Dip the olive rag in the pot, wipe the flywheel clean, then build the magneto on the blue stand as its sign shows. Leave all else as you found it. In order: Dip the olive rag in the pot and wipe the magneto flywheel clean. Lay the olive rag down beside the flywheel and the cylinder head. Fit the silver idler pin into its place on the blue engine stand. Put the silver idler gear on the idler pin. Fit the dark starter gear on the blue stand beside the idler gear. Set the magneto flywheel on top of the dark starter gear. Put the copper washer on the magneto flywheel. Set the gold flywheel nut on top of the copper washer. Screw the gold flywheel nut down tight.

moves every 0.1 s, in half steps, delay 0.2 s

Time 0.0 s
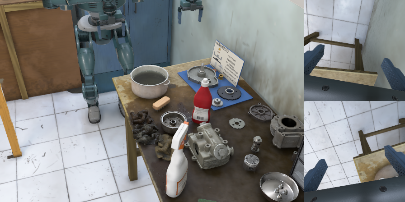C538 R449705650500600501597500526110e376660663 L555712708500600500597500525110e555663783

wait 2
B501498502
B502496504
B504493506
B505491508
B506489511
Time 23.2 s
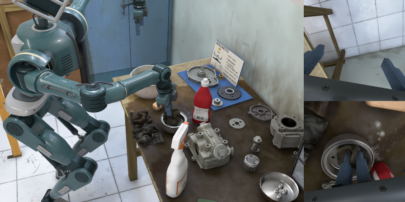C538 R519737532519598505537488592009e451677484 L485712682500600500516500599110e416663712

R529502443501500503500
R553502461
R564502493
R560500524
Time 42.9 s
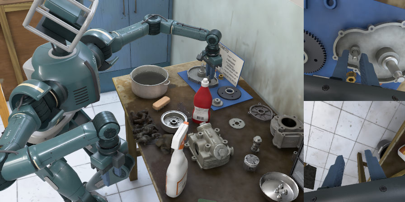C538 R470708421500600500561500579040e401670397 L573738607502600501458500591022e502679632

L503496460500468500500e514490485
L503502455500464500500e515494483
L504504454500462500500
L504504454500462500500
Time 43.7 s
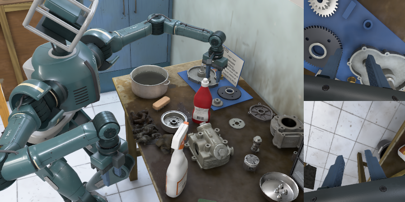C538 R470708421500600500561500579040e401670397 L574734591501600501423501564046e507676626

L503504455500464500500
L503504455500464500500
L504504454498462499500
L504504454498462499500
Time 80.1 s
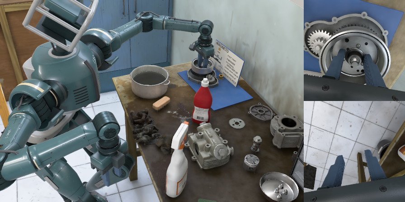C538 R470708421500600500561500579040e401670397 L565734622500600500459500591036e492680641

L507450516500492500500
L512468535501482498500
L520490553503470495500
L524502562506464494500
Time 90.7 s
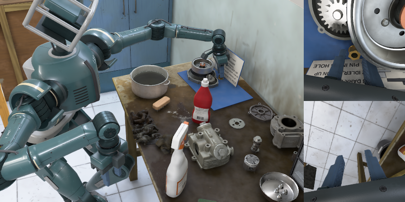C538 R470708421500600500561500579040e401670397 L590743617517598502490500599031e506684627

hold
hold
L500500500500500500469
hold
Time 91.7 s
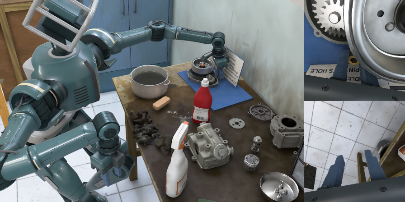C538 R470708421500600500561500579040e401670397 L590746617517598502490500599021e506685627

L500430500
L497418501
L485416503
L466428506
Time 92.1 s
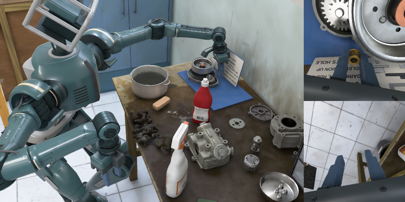C538 R470708421500600500561500579040e401670397 L590737617518598502489500599021e506683628

L441456514
L420486518
L413500519
L421504517
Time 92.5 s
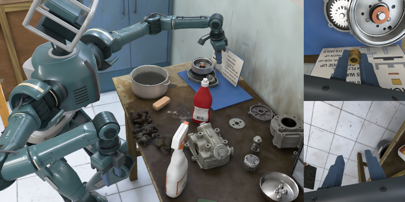C538 R470708421500600500561500579040e401670397 L583723619518598503489499599021e500679634

L444514513
L468522507
L485516503
L496506500
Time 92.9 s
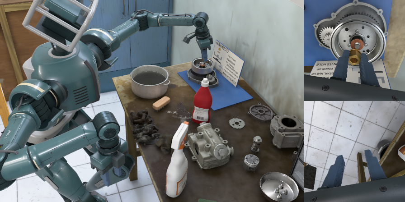C538 R470708421500600500561500579040e401670397 L567723622518598502489500599021e486680645

hold
hold
L500502500
L500506500
L503508499
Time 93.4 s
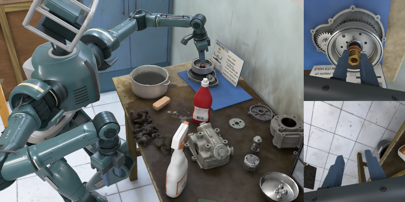C538 R470708421500600500561500579040e401670397 L565725623518598502489500599021e485680646

L503508499498500499500
L500506500
hold
hold
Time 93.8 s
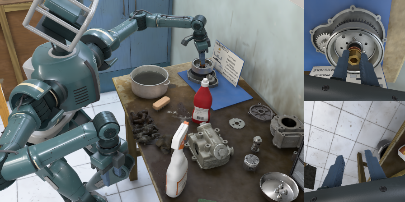C538 R470708421500600500561500579040e401670397 L565727623517598502489500599021e485680646

L500504500498514499500
L500504500498528499500
L500504500498540499500
L500504500498548499500
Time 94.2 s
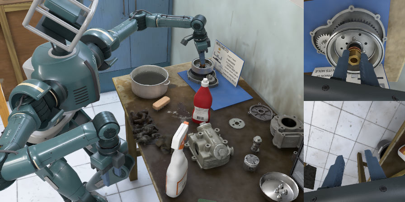C538 R470708421500600500561500579040e401670397 L565727623517598501496500600021e485680646

L500504500498550499500
L500504500498552499500
L502504501498552499500
L502504501498552499500
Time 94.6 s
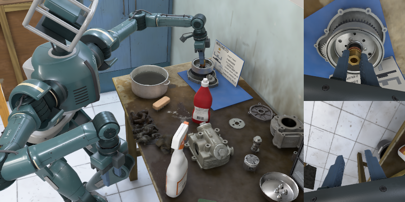C538 R470708421500600500561500579040e401670397 L565727623516599495530500596021e484680646

L502504501498552499500
L502504501498554499500
L502504501498552499500
L502504501498552499500
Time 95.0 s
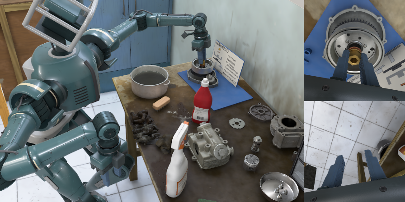C538 R470708421500600500561500579040e401670397 L565727623513599490563500577021e485681646

L502504501498552499500e508496493
L503504499498552499500
L503504499498552499500
L503504499498552499500
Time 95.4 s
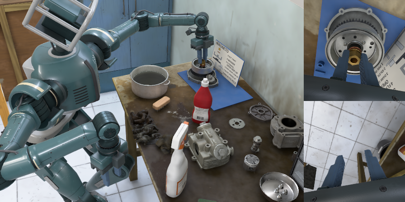C538 R470708421500600500561500579040e401670397 L565727623508599486588500548021e487680645

L503504499498544499500
L501504498498534499510
L501504498498520499500
hold
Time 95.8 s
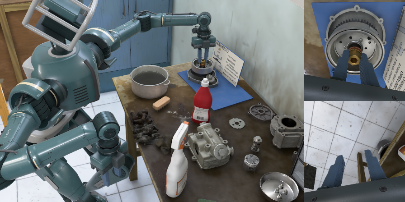C538 R470708421500600500561500579040e401669397 L566727623502599484599500516021e490680643

hold
hold
hold
L500500500509500501500
L499500502520500502500
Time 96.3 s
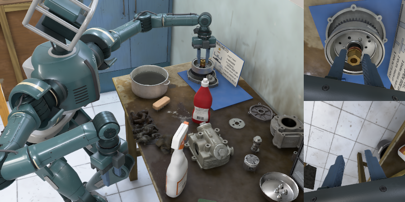C538 R470708421500600500561500579040e401669397 L566727623502599483599500510031e490681642

L500498500524500502500
L500498500521492503500
L500500500512456503500
L500500500503416502500
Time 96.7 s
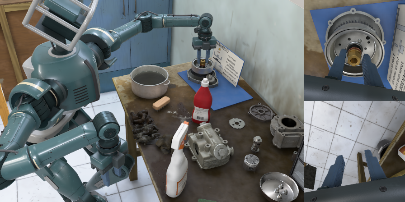C538 R470708421500600500561500579040e401669397 L566727623501600494599500510031e492681641

L500500500502398501500
L500500500500394500500
L500502500500392500500
L500500500499392502500
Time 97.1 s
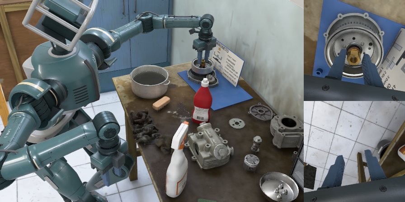C538 R470708421500600500561500579040e401669397 L566727623500600500582499558031e493681641

L500500500499392502500
L500500500500394500500
L500500500500394500500e498494503
L500500500500392500500
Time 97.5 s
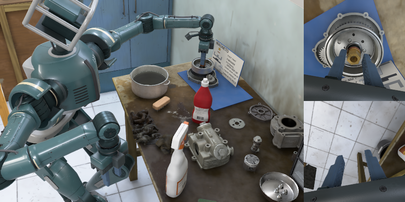C538 R470708421500600500561500579040e401669397 L566727623500600500516500599031e493681640

L500500500500392500500
L500502500499394502500
L500500500499394502500
L500498500500392500500
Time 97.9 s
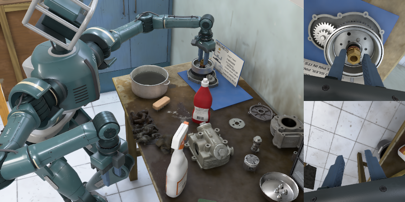C538 R470708421500600500561500579040e400669397 L566727623501600501441500580031e493681641

L500500500500392500500
L500500500500400500500
L500500500500436500500
hold
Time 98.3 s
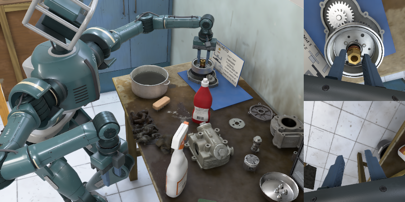C538 R470708421500600500561500579040e400669397 L566727623500600500401500514031e493681640

hold
L500500500500500500469
hold
hold
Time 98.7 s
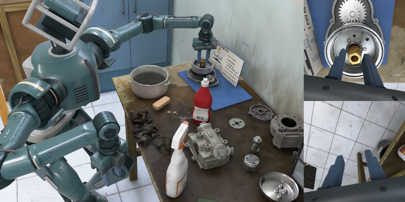C538 R470708421500600500561500579040e400669397 L566727623500600500401500486031e493681640

hold
L500500500500508500500
L500500500500544500500
Re502500501 L500500500500582500500e499492502
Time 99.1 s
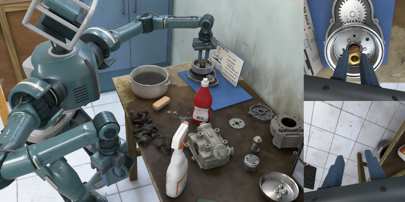C538 R470708421500600500561500579040e400669397 L566727623500600500401500486021e493681640

L500500500500602500500
L500500500500606500500
L500500500499606497500
L499500502499606497500
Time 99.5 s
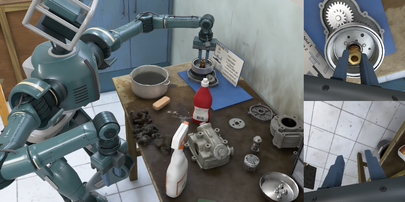C538 R470708421500600500561500579040e400669397 L566727623500600500407500536021e493681640

L497500501499606497500
L497500501498606499500
L497500501498606499500
L497500501498606499500
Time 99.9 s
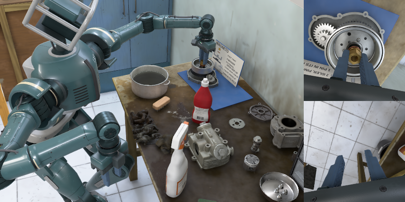C538 R470708421500600500561500579040e400669397 L566727623500600500459500591021e493681640

L498500503498606499500
Re502500501 L498500503498606499500e495494504
L498500503498606499500
L498500503498606499500
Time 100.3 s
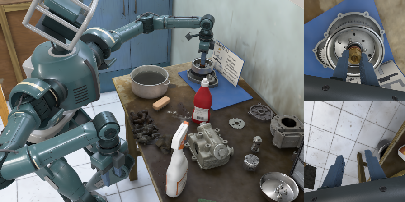C538 R470708421500600500561500579040e400669397 L566727623500600501536499593021e493681640

L498500503498604499500
L498500503498606499500
L499500506498606499500
L500500504498606499500
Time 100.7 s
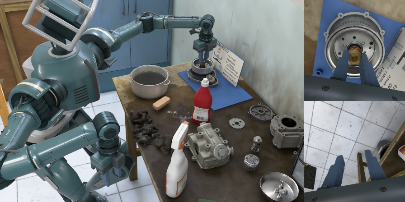C538 R470708421500600500561500579040e400669397 L566727622500600501591500541021e493681640

L500500504498604499500
L500500504498606499500
L501500505498606499500e498494503
L501500505498606499500
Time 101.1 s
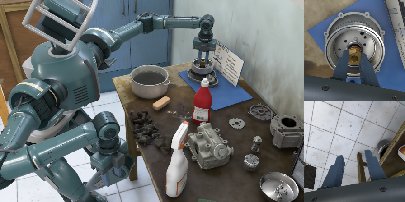C538 R470708421500600500561500579040e400669397 L566727622500600501593500464021e493681640

L501500505498604499500
L502500504498598499510
L502500504498562499500
hold
